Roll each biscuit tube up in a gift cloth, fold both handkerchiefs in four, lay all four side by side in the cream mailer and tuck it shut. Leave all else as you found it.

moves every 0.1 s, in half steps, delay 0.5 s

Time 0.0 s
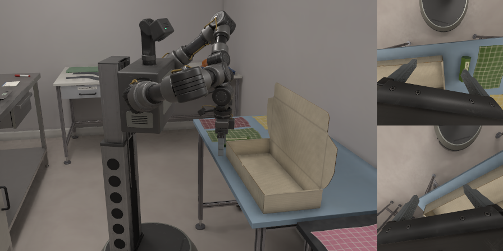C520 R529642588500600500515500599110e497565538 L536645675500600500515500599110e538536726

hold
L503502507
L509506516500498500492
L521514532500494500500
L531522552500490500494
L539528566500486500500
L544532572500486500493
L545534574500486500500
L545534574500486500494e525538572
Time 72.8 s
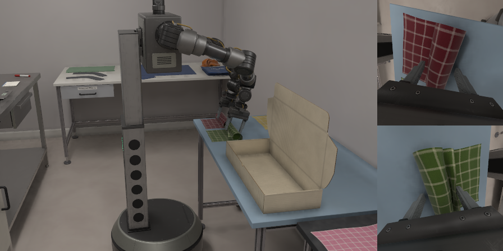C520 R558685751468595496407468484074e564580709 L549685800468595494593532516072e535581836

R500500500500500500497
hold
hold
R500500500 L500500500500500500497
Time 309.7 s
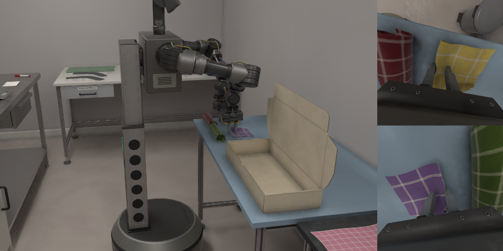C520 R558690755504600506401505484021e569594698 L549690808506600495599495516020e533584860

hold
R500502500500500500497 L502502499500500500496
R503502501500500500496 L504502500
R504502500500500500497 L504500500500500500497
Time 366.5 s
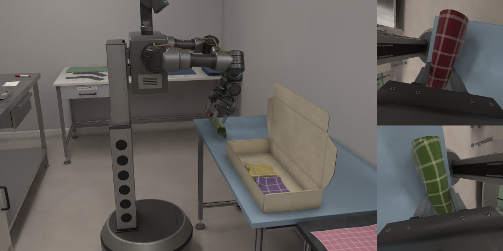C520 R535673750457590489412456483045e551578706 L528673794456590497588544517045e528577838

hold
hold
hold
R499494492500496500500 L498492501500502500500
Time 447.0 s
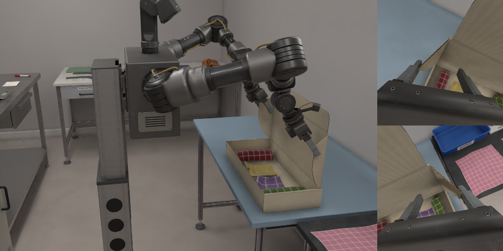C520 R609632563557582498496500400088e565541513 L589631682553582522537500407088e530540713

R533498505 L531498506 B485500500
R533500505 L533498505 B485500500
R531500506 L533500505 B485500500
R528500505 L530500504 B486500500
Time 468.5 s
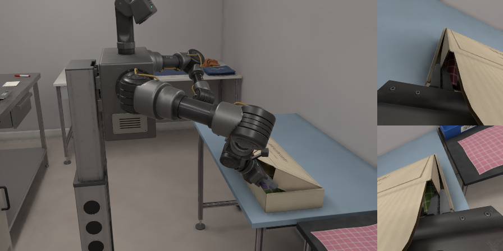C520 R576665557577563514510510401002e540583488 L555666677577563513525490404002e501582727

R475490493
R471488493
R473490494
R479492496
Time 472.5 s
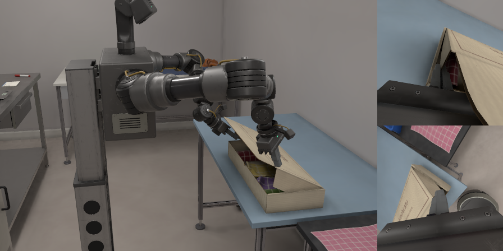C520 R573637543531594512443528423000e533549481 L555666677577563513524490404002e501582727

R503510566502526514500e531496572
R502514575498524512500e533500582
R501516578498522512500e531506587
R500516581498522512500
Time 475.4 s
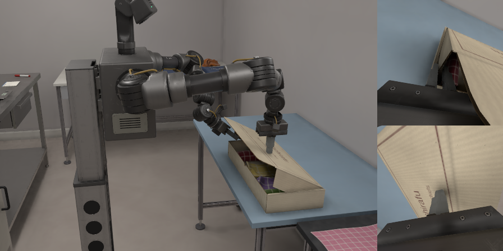C520 R576648593499600507401500483000e551558537 L554666677576563513525490404014e499584728

L469490509
L473492514e475490524
L479496516e465486530
L480494520500500500497e456492534
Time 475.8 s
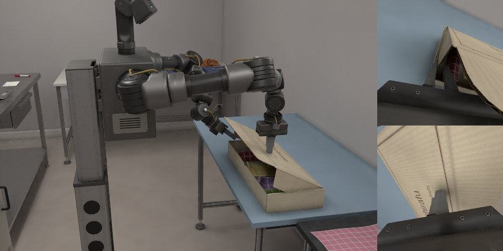C520 R576648593499600507401500483000e551558537 L550664676576563513525490404018e498585730

L480490530e435518541
Re498494501 L483486542e410536550
L483488557500500500497e401530554
L487486565e403500547
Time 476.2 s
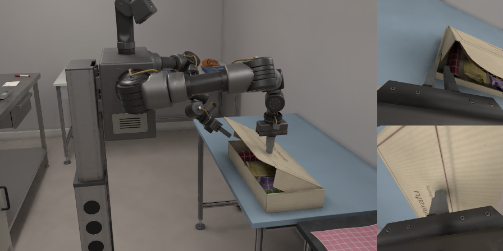C520 R576648593499600507401500483000e551558537 L545662678576563513525490404018e494585733

L490486557496500502497e429470537
L492482543490496507500e476434519
L496476530486494513497e507416506
L499470522482490519500e526412495
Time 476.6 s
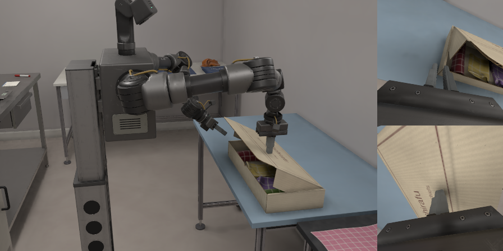C520 R576648593498600507401500483000e551558537 L540662684576564513525491404015e482587741

L497466519478488525500e524422494
L498460516477486527500e515436494
L500460515477484527497e502448495
L501458513477484527500
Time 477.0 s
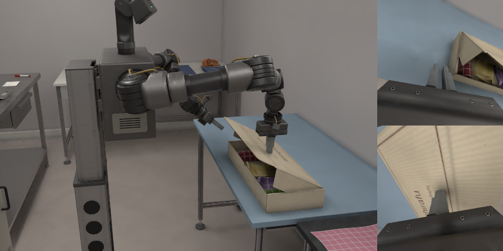C520 R576648593499600507401500483000e551557537 L538659695575565512526488404010e469582749

L501460506478484525500
L501462493478482520500
L499466478478478514500
L498470466480472509500
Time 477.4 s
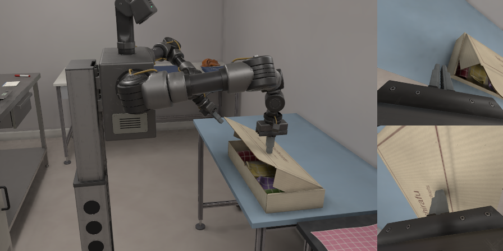C520 R576648593499600507402500483000e551557537 L537651699562578505536478409000e471566748

L499472457483470505500
L500474450484468503500
L500474450484468503500
L499474452484468503500
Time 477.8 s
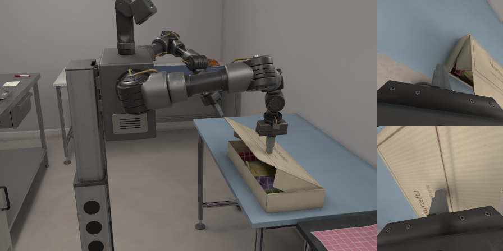C520 R576648593499600507401500483000e551557537 L537643699549587499550470419000e471558747

L499474452482468503500
L498474451482468503500
L499476448484468503500e546458454
L503482442487468499500e558458442
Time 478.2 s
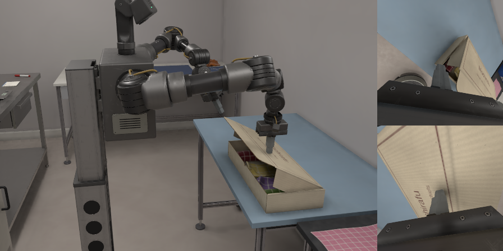C520 R576648593499600507401500483000e551557537 L537638692547588498565464433000e477553743

L506488434488466498500e570460426
L509494426489466496500e582462401
L511498421491464495500
L513500418493466494500
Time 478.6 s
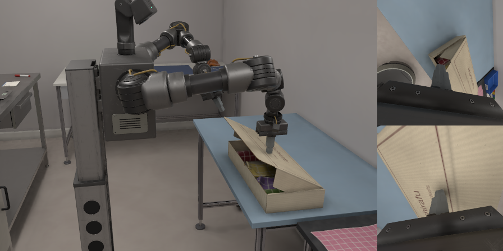C520 R576648593499600507401500483000e551557537 L537632681545589497580458457000e488545734

L512502416495466493500
L509504415493472490500
L507508416494478487500e550484354
L507512416494484485500e534478342
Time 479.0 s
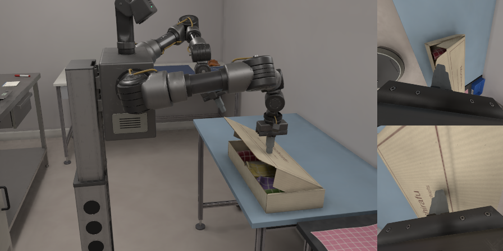C520 R576648593499600507401500483000e551557537 L538630668547588501586454480000e503537715

L508512418495486483500e523482337
L506512419495488483500e515498349
L505510426495490485500
L504508444497492488500
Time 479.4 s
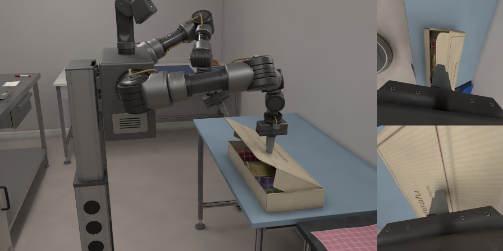C520 R576648593499600507402500483000e551557537 L540631653550586508586450499000e514533694

L502506464499496492500
L499504483
L499502494499500498500
hold
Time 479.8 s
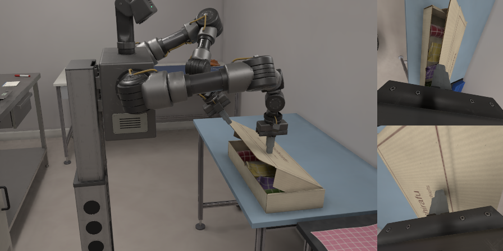C520 R576648593499600507402500483000e551557537 L541633636559580510580440509000e519530663

hold
hold
hold
hold
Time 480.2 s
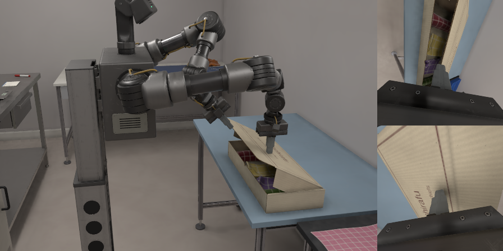C520 R576648593499600507401500483000e551557537 L542634628563577511576436513000e519533648

L498500501
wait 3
L503502501
L505504502
L510508502
L512510503
L512512503
L510512502
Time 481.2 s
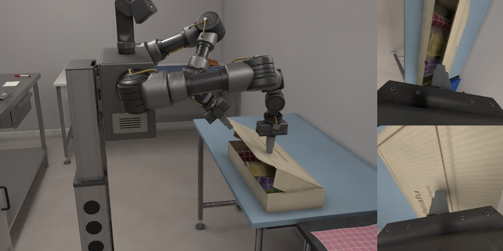C520 R576648593499600507401500483000e551557537 L542634628563576511575436513000e519533648

L504510500
L500510500
L497512499
L497512499
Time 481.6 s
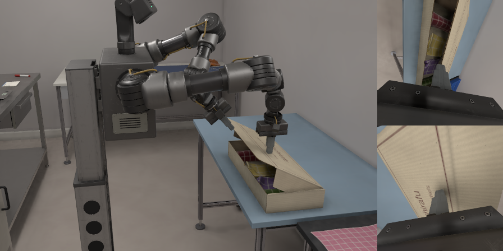C520 R576648593499600507401500483000e551557537 L543636628563577511575436513000e520534649

L497512499
L497512499
L497512499
L497512499
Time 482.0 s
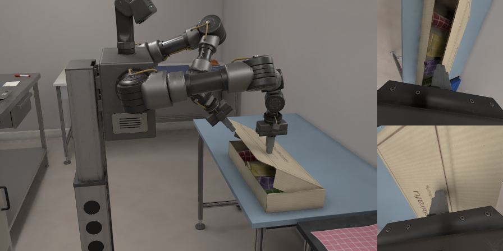C520 R576648593499600507402500483000e551557537 L544638628564576511575436513000e521537650

L497512499
L497512499501500497500
L498512501
L498512501
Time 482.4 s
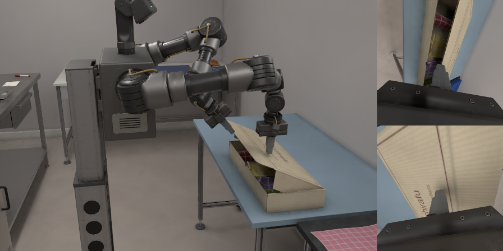C520 R576648593499600507402500483000e551557537 L543640628563576511575436513000e522538649

L500512500
L500514500
L500514500
L500512500499500498500
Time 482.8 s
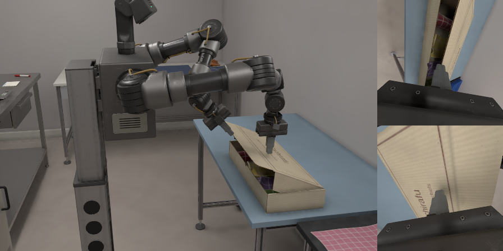C520 R576648593499600507401500483000e551557537 L543642628564576511575435513000e522541646

L500512500
L500512500501500497500
L500510500
L500508500
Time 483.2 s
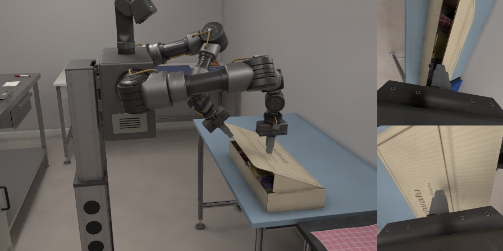C520 R576648593499600507401500483000e551557537 L542644628564576511574434513000e523543645

hold
hold
hold
L502500499
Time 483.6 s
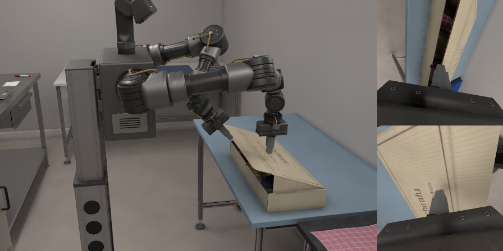C520 R576648593499600507401500483000e551557537 L542647628565575511574434513000e523546643

R501500502 L503500497 B500500502
R501500506500498500500 B500500506
R500500511 L502502495 B500500509
R499502513500498500500 L502502495500502500500 B500500511
R497500514500496500500 L504502489500504500500 B500500513
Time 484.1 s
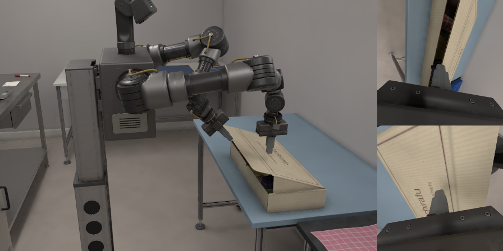C520 R576648593499600507401500483000e551557537 L542648628566575512573433513000e523547642

R499500513 L506500484500504500500 B500500516
R499500513 L507500482500506500500 B500500518
R498500512500498500500 L508500479500506500500e495498489 B500500519
R500500509 L509500474500506500500 B500500520
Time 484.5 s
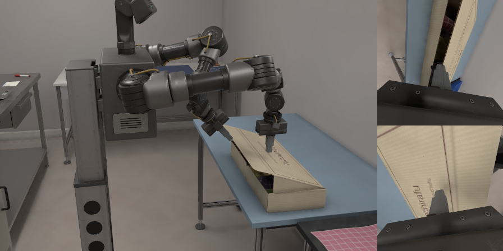C520 R576648598498600507402500480000e552557542 L541648629565575513573433514000e522547643

R499500507 L508500468500508500500 B500500521
R499500507 L510500467500508500500 B500500522
R499500507500498500500 L511500465500508500500 B500500523
R499500507 L512500467500510500500 B500500523
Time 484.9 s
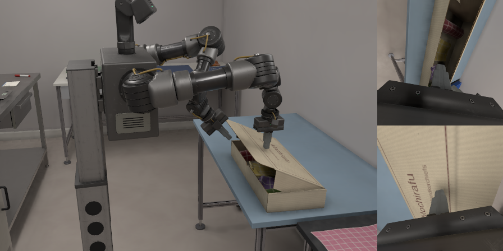C520 R575648608498600507404500473000e554558551 L541648631565574514573433515000e519547648

L511500465499510498500 B500500523
L510500463499510498500 B500500522
R499500498 L512498462500510500500 B500500521
R500500496 L513498464500510500500 B500500519
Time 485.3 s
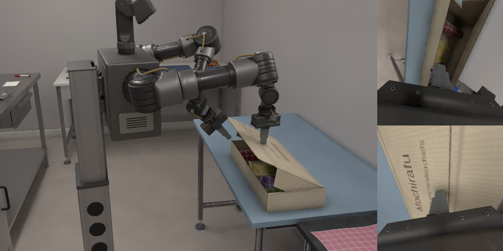C520 R574648618497600507406500466000e556558558 L541648632565574515573433516000e516547651

R500500496500502500500 L512500467500508500500 B500500518
R502502495 L510500467500508500500 B500500517
R501500493 L509500470500508500500 B500500515
R500500491500502500500 L509500474500508500500e500498491 B500500512
